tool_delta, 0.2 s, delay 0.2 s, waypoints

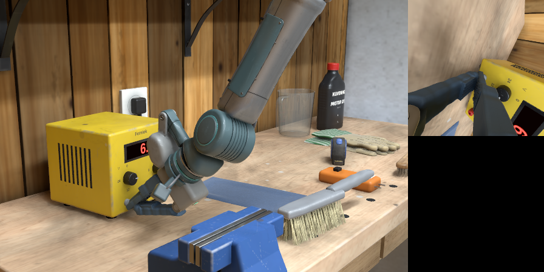R -126 340 894, -64 64 43, -53 -77 36, 0. Camera 368, 0 22 97, 100 0 0

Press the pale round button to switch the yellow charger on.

R499506508500500501500
